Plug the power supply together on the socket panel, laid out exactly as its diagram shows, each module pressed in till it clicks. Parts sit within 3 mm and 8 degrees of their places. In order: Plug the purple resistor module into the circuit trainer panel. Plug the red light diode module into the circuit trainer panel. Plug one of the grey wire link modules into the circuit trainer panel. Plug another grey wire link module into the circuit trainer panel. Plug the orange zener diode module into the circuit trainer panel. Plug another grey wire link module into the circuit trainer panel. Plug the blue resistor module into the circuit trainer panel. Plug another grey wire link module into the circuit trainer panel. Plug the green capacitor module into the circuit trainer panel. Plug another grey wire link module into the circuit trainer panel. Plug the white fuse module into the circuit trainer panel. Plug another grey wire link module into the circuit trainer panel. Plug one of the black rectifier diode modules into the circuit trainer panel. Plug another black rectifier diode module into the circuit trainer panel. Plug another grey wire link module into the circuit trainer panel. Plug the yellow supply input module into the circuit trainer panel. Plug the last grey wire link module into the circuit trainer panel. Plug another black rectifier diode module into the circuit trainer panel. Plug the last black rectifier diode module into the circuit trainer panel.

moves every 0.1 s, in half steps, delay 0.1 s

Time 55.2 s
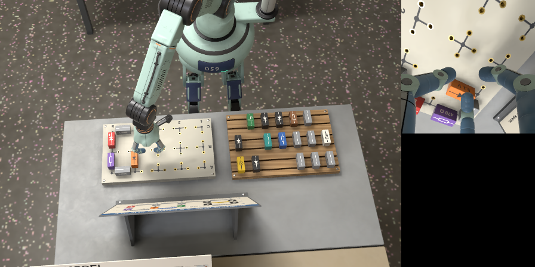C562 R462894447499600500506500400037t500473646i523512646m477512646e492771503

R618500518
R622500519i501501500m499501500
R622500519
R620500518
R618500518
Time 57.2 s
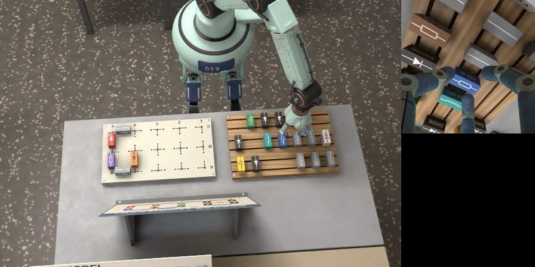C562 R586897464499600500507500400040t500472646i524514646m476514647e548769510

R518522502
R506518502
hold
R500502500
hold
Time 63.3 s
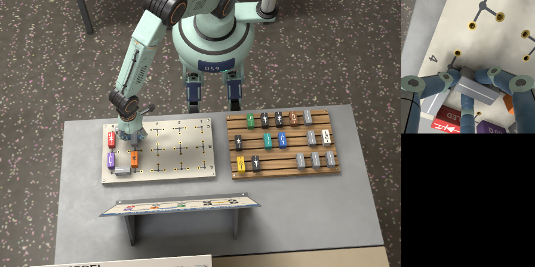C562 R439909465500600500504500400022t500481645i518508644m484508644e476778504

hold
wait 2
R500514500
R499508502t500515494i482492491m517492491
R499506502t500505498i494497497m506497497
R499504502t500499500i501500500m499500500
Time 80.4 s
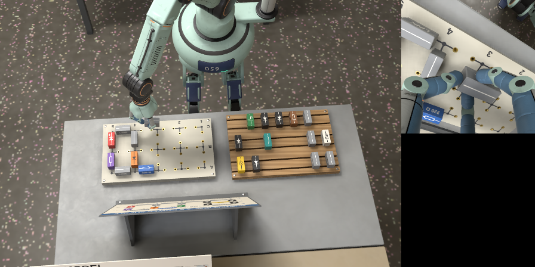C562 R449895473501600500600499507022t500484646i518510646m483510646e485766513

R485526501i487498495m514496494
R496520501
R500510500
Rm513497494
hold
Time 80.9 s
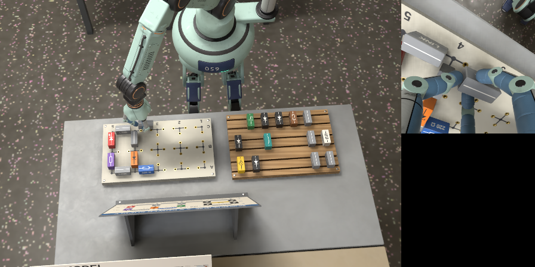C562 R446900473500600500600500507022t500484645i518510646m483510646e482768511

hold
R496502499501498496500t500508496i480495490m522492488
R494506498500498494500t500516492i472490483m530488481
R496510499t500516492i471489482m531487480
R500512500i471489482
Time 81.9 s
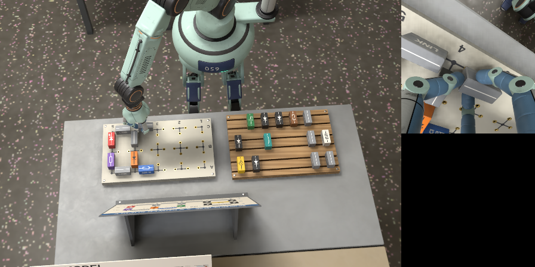C562 R445905473503600500600497508019t500486645i517510645m484510646e480772509

R504526501t500513493i471490483m530489481
R506530500
R508532501
R506526500501500503500t500518490i475486484m526486483
hold
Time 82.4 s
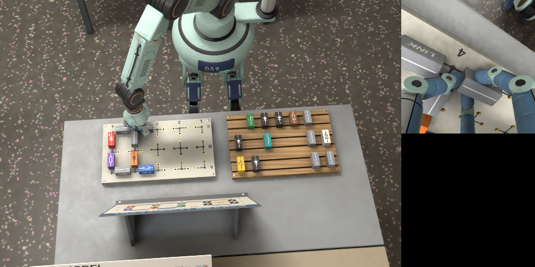C562 R445908473503600499600497508019t500485645i517508644m484508644e478774507

hold
hold
R502514501
R498506499t500513494i480491490m520491490
R498506499t500504498i493497497m507497497
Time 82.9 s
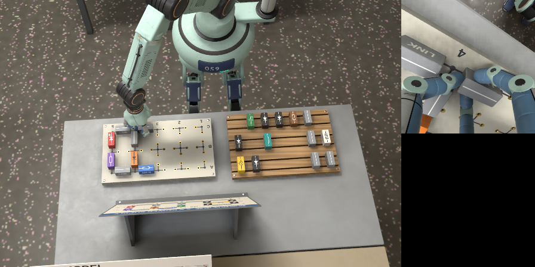C562 R445909473501600500600499508018t500485644i517507644m484507644e479774507

R500504500t500499500i501500500m499500500
R500504500t500496500i502501500m498501500
R500500500t500495500i504502500m497502500
R500486500
R502470501
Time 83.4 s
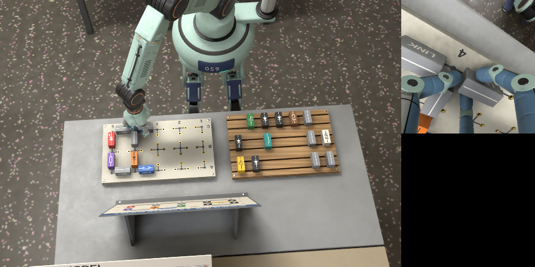C562 R445908473502600500600498508026t500481644i521509645m481508645e478774507

R516454501500502500500t500496501i501502501m498502501
R535442503500506500500t500495502i501503501m497503501
R566450509500522500500t500494502m497504502
R595466512502540501500i501503501
R613482514503550499500i501502501
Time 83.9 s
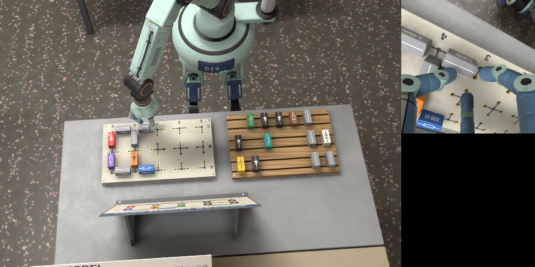C562 R459895474501600500600499491036t500474646i523512646m477512646e491763514

R618494513503556499500m499501500
R617500515502558501500t500499500
R617500515502560501500
R619500516501560498500
R620500514501560498500
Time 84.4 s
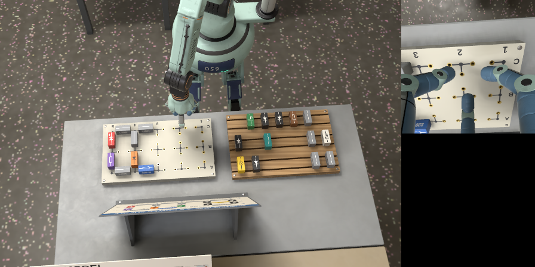C562 R488894477500600500584500445039t500473646i523513646m476513646e503757518

R618500513500558500500
R620502514500558500500
R620502514501560498500
R618500513501558498500
R616500513501556498500
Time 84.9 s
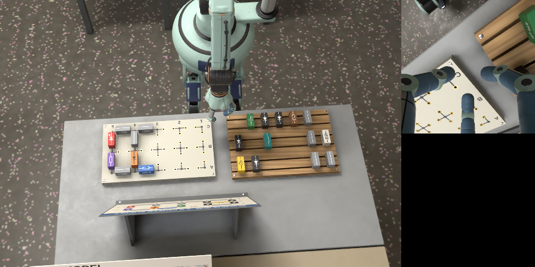C562 R523895481499600499537500407039t500472646i523513646m476513646e520755521

R611504513501552498500
R597510511501538498500
R582518508501524498500
R559522507
R539524504
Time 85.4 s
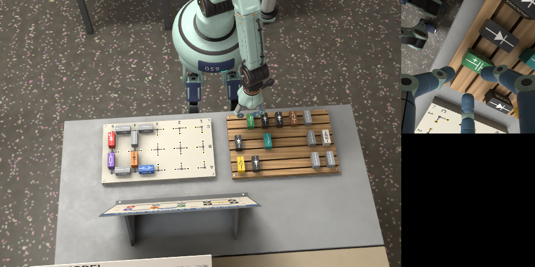C562 R548898484499600500507500400039t500472646i523513646m476513646e531757519

R518522502501500498500
R506518500
R502510501
hold
R500500500
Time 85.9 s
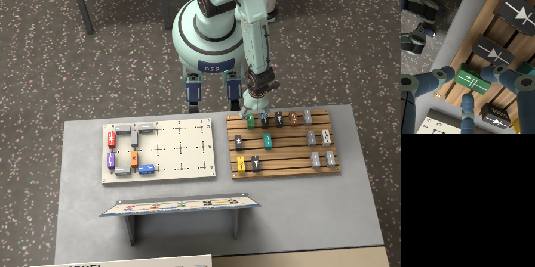C562 R550902484500600500507500400039t500472646i523513646m476513646e533760516

hold
hold
R492504498
R487508496500502500500
R489510496
R496512499
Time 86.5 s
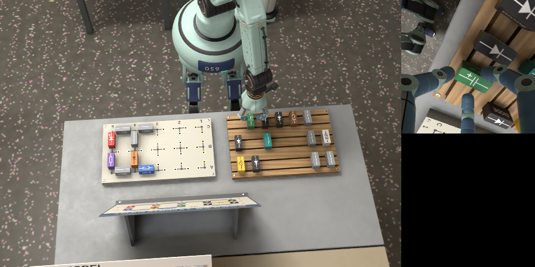C562 R549903483500600500506500400039t500472646i523513646m476513646e533760515

R500518500
R500524500t500505500i495497500m505498500
R500522500t500502500i499499500m502499500
R500516500t500504499i494497498m506497498
R500508500t500504500i496498500m504498500
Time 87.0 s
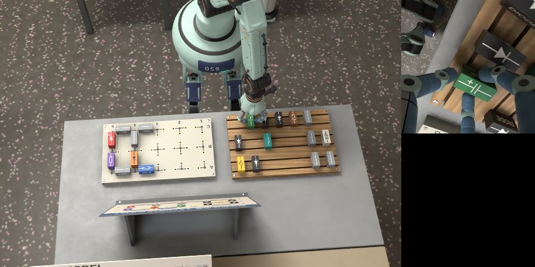C562 R548908483500600500506500400032t500476646i521512646m479512646e534764510

hold
Rt500499501i501501501m499501501
R500498500t500501499i496498498m504498498
R500486500t500504498i492496496m508495496
R498470499t500507497i490494495m510494495
R491448495500504500500i491495496m509495496
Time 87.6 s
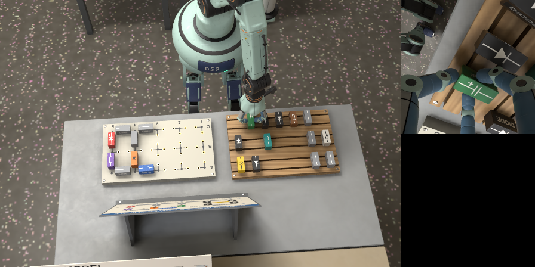C562 R548907483500600500506500400027t500478646i518510646m481510646e534763511

R478436489500512500500
R461444479500532500500i492496496m508496496
R446458472500552500500
R443474469500562500500
R445488469501566503500
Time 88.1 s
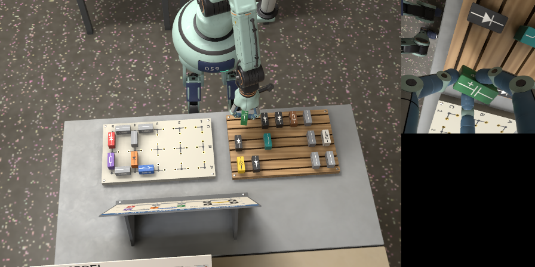C562 R540893479501600500483500401025t500478646i518509645m482510645e526755521

R447496470501566503500
R447500470499564502500
R444500471499564502500
R444500471499564502500
R446500472499564502500
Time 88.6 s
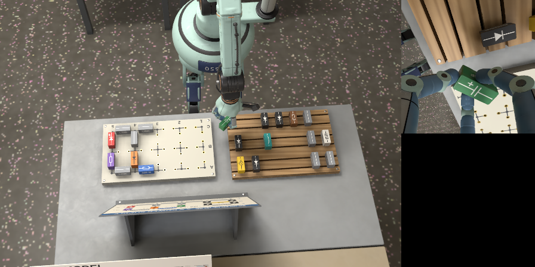C562 R525891471500600500429500430025t500478646i518509645m482510645e520756519

R446500472499564502500
R447500470499564502500
R447500470500564500500
R444500471500564500500
R444500471499562502500i492497497m508497497
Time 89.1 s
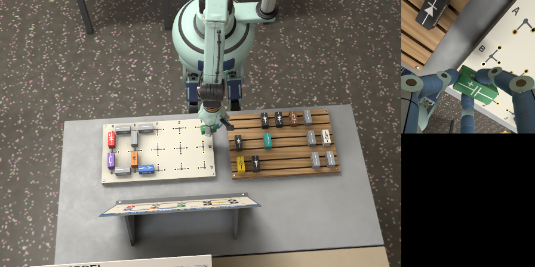C562 R510891463501600500401501484025t500478646i518509645m482510645e514759514

R447500470499564502500
R446500472499566502500
R446500472499564502500
R444502471499564502500
R446500472500562500500
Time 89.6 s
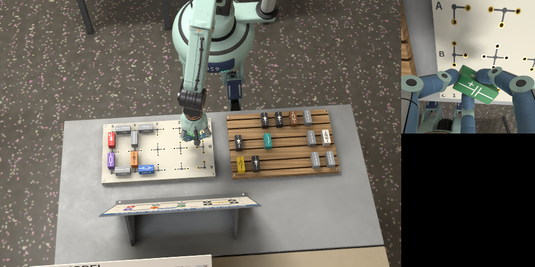C562 R493891455500600500413500550026t500479646i518510646m482510645e506763509

R446500472500564500500
R445500469501566503500
R447502470501564503500
R447502470499564502500
R442504471499562502500
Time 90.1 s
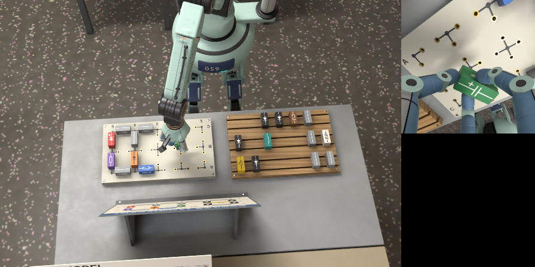C562 R478892447500600501458500591026t500479646i518510646m482510645e499768504

R439514468500552500500
R437524467500540500500
R453530476499522502500
R473530485
R488526492
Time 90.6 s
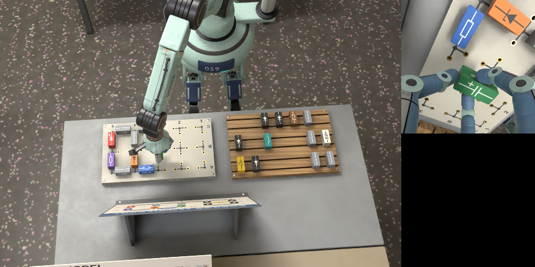C562 R464896440501600501493499600026t500479646i518510646m482510645e492776499

R496518499
R500510500
R500504500
hold
hold
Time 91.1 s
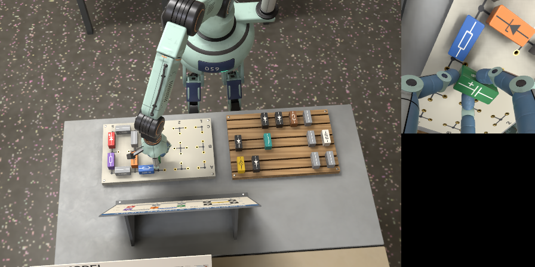C562 R462900439500600500493500600026t500479646i518510646m482510645e491779496

R500508500t500511495i485493492m516493492
R500516500t500517491i477488486m523489486
R500518500t500517491m524488485
R500516500i477488486m523488486
R500516500
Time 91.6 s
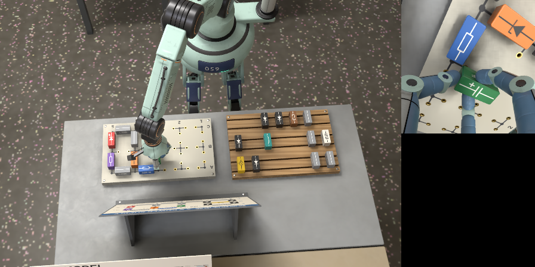C562 R462904439500600500493500600023t500481644i517510645m483510645e490781495

R500516500
R499520502
R500524506
R500528506
R499532508
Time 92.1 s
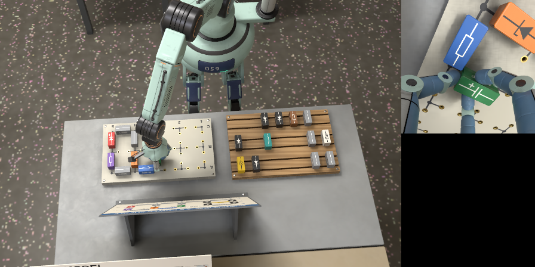C562 R462908439500600500493500600023t500480644i517508644m483509644e489783494

R499528508i477490487m523491487
Ri478489487m522488487
hold
hold
R499514502
R500506500t500512495i483492491m517492491
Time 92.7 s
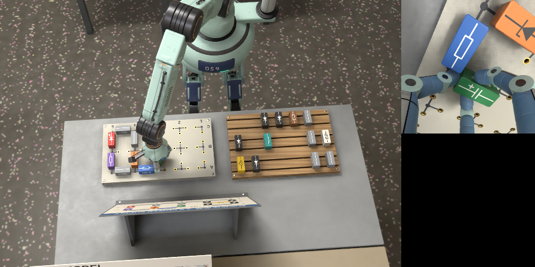C562 R462909439500600499493501600022t500480644i516508644m483508644e489784494

R501506498t500504499i494497498m506497498
R500504500t500499500i501500500m499500500
Rt500496500i502501500m498501500
R500500500t500496500i502501500m497501500
R500486500
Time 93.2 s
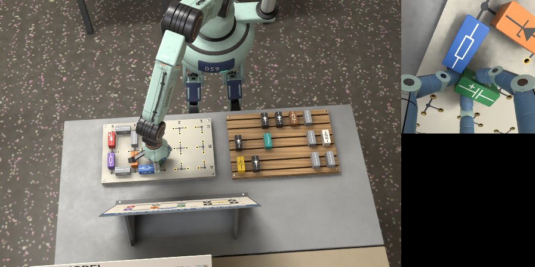C562 R462909439500600500493500600027t500478644i519509644m480509644e489784493

R502468501t500499500i501501500m499501500
R518450504500496500500
R539440509500490500500i502501500m499501500
R571450515500472500500t500497501i503503501m497503501
R595468518500452500500t500495503i503503502m498503502
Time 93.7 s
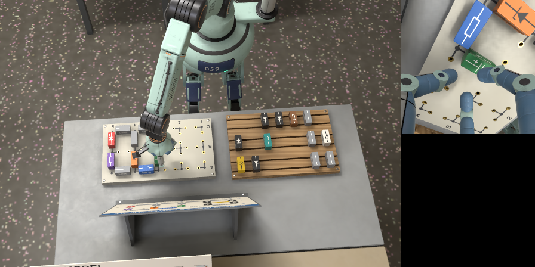C562 R471897441500600500483500598032t500476644i521511645m478510645e496774499

R599484520501438498500t500499501i497500500m503500500
R595494518503434499500t500497501i502502501m499502501
R593500518501432498500t500500501
R591500517501434498500t500499501i503502501
R589500518501434498500
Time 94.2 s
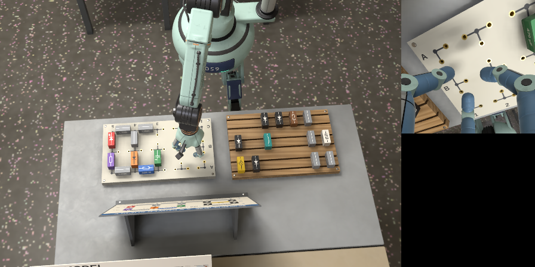C562 R497895446499600500429500571039t500472647i523513646m477513646e508768503

R591500519501434498500
R589500518501434498500
R591500517501432498500
R591500517501434498500
R592500520501434498500
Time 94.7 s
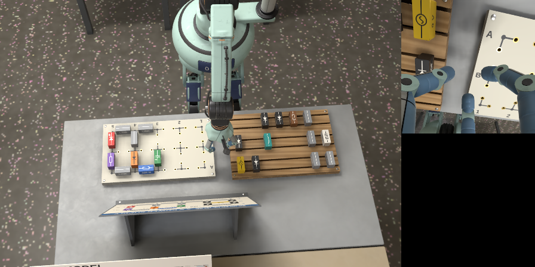C562 R522894450500600500401499514039t500472647i524514646m476514646e519765506

R591500519501434498500
R589500516501434498500
R589502516501434498500
R591502517501434498500
R591500517501434498500
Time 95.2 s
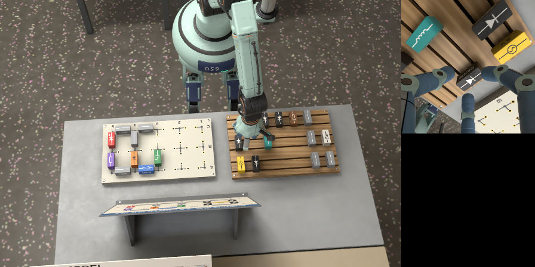C562 R547895455499600500412500452039t500472647i524514646m476514646e531765507

R591500517501434498500
R589500518501436498500
R591500517499434497500
R593500518499432497500
R591500519501434498500
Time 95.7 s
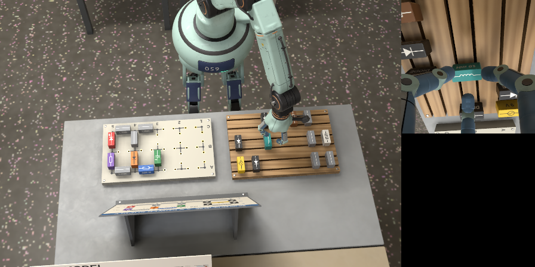C562 R570895459500600500452499412039t500472647i524514646m476514646e540767509

R593500518500434500500
R595502518500438500500
R591508517501454498500
R584516515501472498500
R563520512501486498500
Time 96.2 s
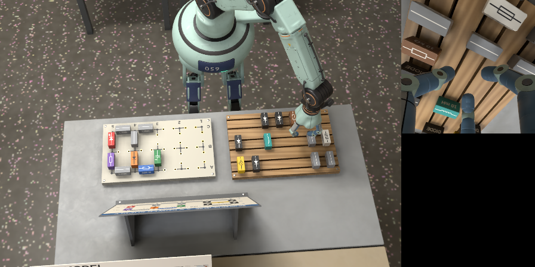C562 R598896464499600500505500400039t500472647i524514646m476514646e555773510

R542522507
R520522504
R508520502
hold
R500502500
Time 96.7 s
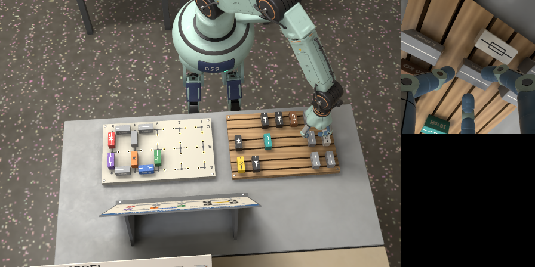C562 R604901465500600500507500400039t500472647i524514646m476514646e560777508

hold
hold
R500510500500502500500
R500518500
R501524498
R501526498t500506500i496497500m505497500
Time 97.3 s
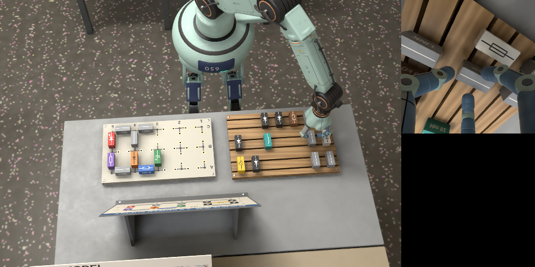C562 R604904465500600500506500400039t500472647i524514646m476514646e561779507

R500522500t500502500i499499500m501499500
R500516500t500505498i494497498m506497498
R500508500t500505500i496498500m504498500
Rt500504500
Rt500498501i501500501m498501501
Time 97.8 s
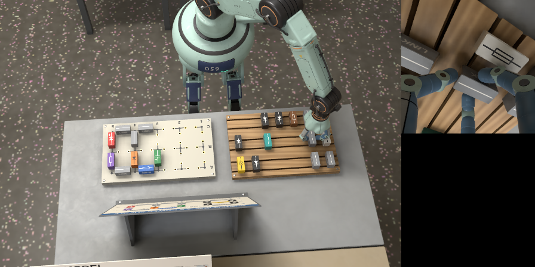C562 R604908465500600500506500400029t500477646i520511645m481511646e562781506

R500498500t500501499i497499499m503499499
R500486500t500505498i493496497m507496497
R498470499t500508496i490495495m510494495
R489450501
R472436501t500507497i490495495m510494495
